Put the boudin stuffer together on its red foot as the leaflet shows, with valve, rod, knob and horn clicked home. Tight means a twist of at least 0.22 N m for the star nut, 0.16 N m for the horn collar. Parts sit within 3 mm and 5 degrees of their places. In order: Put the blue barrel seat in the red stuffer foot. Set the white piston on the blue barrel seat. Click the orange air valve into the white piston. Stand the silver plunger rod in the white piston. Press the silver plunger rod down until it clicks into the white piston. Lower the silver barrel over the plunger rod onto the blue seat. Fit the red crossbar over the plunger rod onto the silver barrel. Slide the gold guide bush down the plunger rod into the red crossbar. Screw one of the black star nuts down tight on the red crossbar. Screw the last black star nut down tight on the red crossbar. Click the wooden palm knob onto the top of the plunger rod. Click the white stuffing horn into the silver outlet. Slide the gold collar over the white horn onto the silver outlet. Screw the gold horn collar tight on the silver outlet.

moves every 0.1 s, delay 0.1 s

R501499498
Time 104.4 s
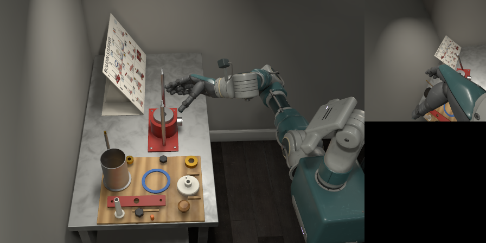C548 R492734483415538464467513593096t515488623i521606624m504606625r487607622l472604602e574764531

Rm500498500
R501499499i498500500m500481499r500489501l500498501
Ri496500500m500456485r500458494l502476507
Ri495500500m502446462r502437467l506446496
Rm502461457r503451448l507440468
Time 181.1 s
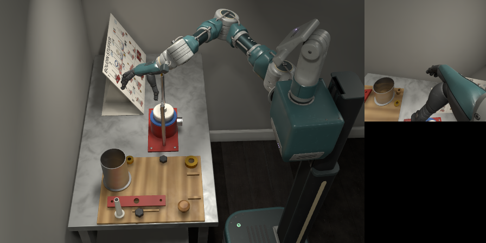C548 R457775525475593474408486537096t515479618i521610621m504612622r488613618l471610598e537750595

R477528464490507500500t501535507i500482505m500490502
R478529464490508500500t502548502i500475505m500486502e472510478
R478530464490507500500t500485496i501510497m500506499e473514475
R477530465490507500500e475517475
R477532465490506499500i500518495e477519474
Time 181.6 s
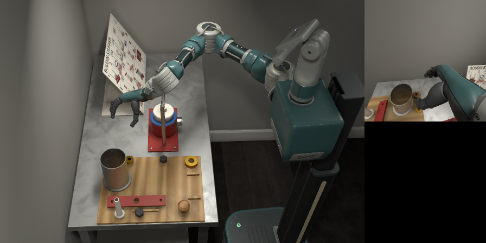C548 R443790505472587461414494550096t515493623i521607623m504609623r488613618l471610598e522757582

R479533467492506499500e478519472
R480532469493505500500e481521472
R484532475495504501500e486518477
R489531484
R495527492499501500500
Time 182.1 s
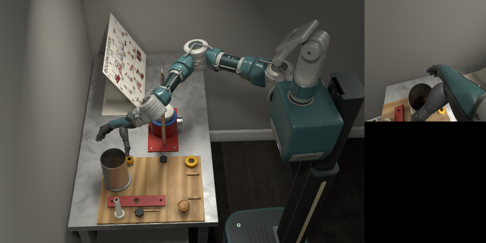C548 R433808491469583454418501557096t515482620i521612621m504612622r488613618l471610598e513766570

R499521497
R501513499
hold
hold
hold
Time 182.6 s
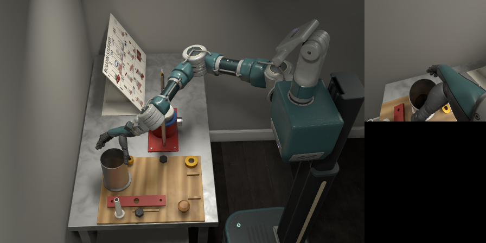C548 R433814491469583454418501557096t515482620i521612621m504612622r488613618l471610598e513770568

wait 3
R501508500500500501500
R500515500t500503502i500497502m500497502r500497502l500497502
R500518500t500506503i500495503m500495503r500495503l500495504
R501514499t500506503i500494503m500494503r500495503
R502508499t500506502i500493502m500494501r500494501l501496503
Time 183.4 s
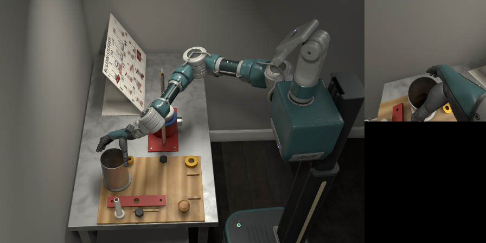C548 R432820491468583454418501557096t515485622i521609623m504609625r488609621l471606601e514773568

Rt500505502i500495502m500494500r500494500l501496502
Ri500498501m500495500r500495500
Rt500498499i500495500m500494500r500494500
Rt500498499i500495500m500495500r500494500l500501500
Ri500501500m500495500r500494500
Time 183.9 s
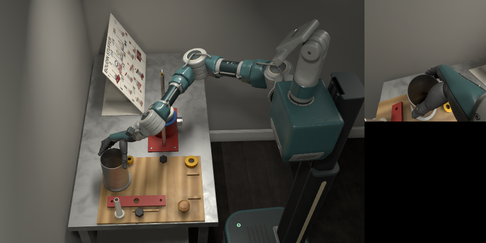C548 R432821491468583454418501557096t515488623i521600625m504600625r488600621l472602603e514774568

Rt500511503i500498501m500499500r500496500l500498501
Rt500523505i500491502m500496501l500493503
Rt501532504i500484502m500492501l500493503
Rt501533502i500484502m500489500r500494501
hold
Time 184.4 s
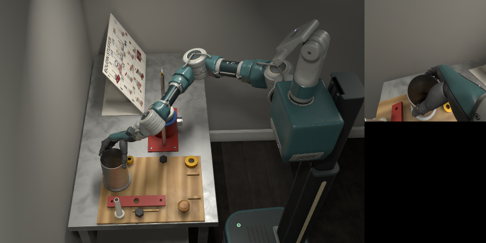C548 R433821491469583453418501557091t515493624i521599626m504599625r488596621l472596606e514774568

Ri499483502m500488500
Rt500530502i499484502
hold
R501493500
R501481500e499489503
R501467500500499501500e498483504
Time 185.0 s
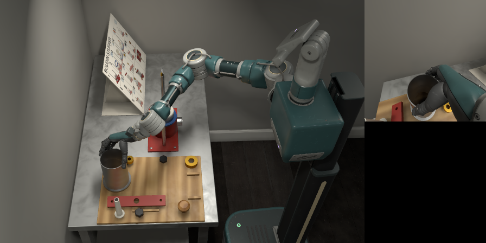C548 R433820491469583454418501557090t515493624i520598626m503599625r487595622l472595607e514772568

R502456500500498501500e499480506
R507451506500495500500e505479514
R512449516500491500500e513477524
R517451525500487500500e522478533
R520453529500484500500e527478535
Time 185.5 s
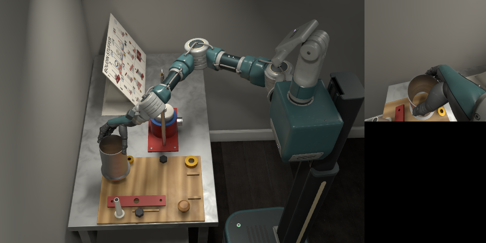C548 R436798495473583451413501549090t515493624i520598626m503599625r487594622l472595607e518761578

R520454528500482501500e530480534
R519456525500481501500e527483527
R518458524500481500500e526486524
R517460523500481500500
R516461523500481500500
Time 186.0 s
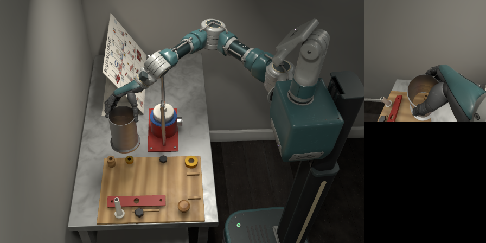C548 R446776510490583445402500518090t515493624i520598626m503599625r487594622l472595607e532753592

R516462523500480500500
R516463522500480500500
R516464522500481501500
R517464522500481501500t500530502i500484502m501489500
R518465523500480500500
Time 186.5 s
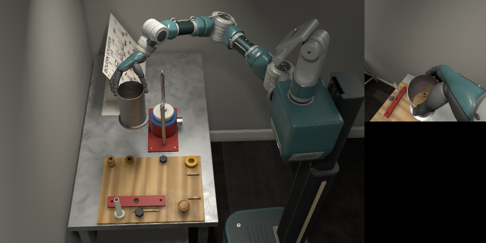C548 R455757522509583444401500483090t515493624i520598626m503599625r487594622l472595607e538750596

R518466525500480500500
R519466527500480500500e498489498
R521467530501481500500e499488498
R523468533501481500500
R525473537500482500500
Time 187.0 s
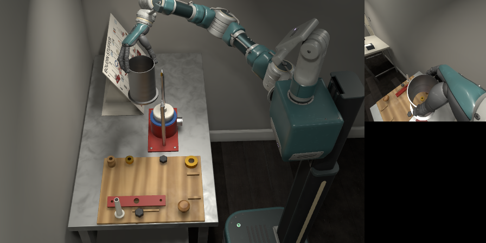C548 R465741537528583451414500450090t514493624i521598626m504599625r487595622l472595607e537745595

R526479540500483500500
R525494540501485499500
R522512535501488499500
R515530523501493499500
R507545510
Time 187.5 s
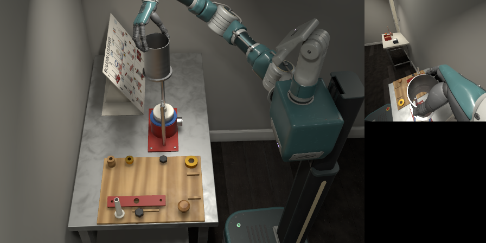C548 R477738558540583460430499429090t514493624i521598626m504599625r487595622l472595607e542746598

R503553501
R501555498500500500500
R501553498t502529502i499484502r501495500e518512509
R502552499e515508507
R502548499
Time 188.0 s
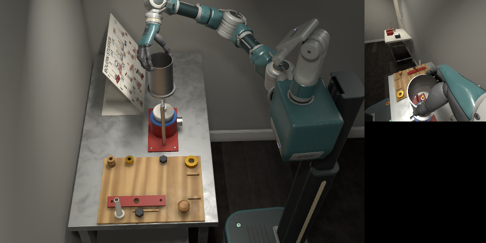C548 R478766559541582461431500428090t514493624i520598626m504599625r487595622l472595607e551754603

R501540499
R501531499
R501522498
R501512499
R501503499
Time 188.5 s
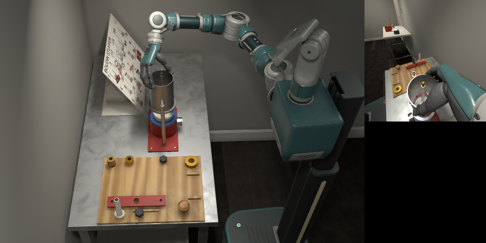C548 R478785558541582461431500428090t514493624i520598626m504599625r487594622l472595607e554757604

hold
hold
hold
hold
hold
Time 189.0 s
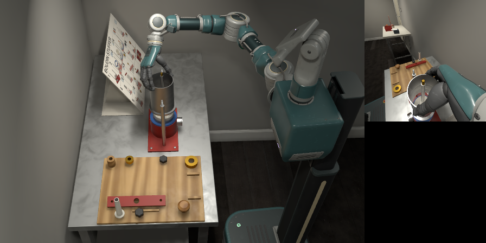C548 R478786558541582461431500428090t514493624i520598626m504599625r487594622l472595607e554757604

hold
hold
hold
R503503499501500501500
R504509499502500501500
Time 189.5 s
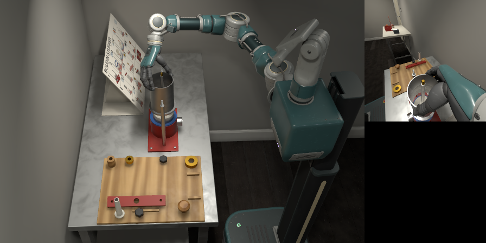C548 R478786558540583461431500428090t514493624i520598626m504599625r487594622l472595607e555757604

R504511500
R503509500502500500500
R502508499
R501507498
R501508498
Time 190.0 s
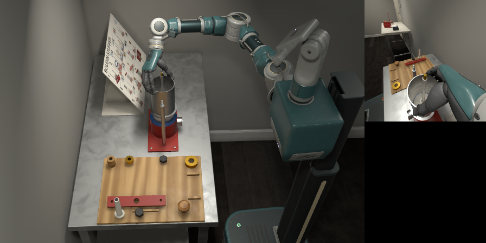C548 R479792559540584463431501428090t514493624i520598626m504599625r487594622l472595607e556758604

R500510498
R500511498t502528502i499483502
R501511499
R501510499
R501509499
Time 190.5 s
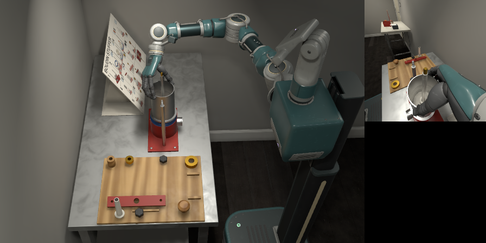C548 R479799558540584463431501428090t515493624i520598626m504598625r487594622l472595607e555759604

R501504499
hold
hold
R502499499t501521503i500487502m501492500r501496500l500499501
Rt500507501i500496501m500497500r500499500l500500501
R501498499t500499500i500501500m500501500r500501500l500501500
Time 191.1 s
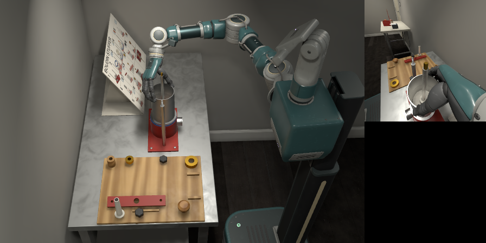C548 R479801558540584463431501428091t515493624i520598626m504599625r487594621l472595607e556759604

Rt500499500i500501500m500501500r500501500
Rt501499500i500501500m500502500r500502500l500503499
R501498499t501499500i500502500m500502500r500503500l500503498
R499490501t501496499i500505499m500506500r500507500l500505497
R498482502t500495498i500506498m500507499r500511499l500508496
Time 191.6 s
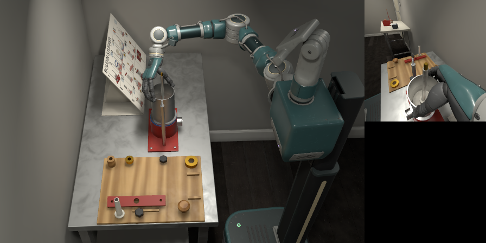C548 R479800558540584463431501428096t515489623i520602625m504602625r487598622l473596606e555759604

R498479502t500497499r500510499l500507497
R499483501l500507496
R500490500i501502499l499505497
hold
Rr501500500
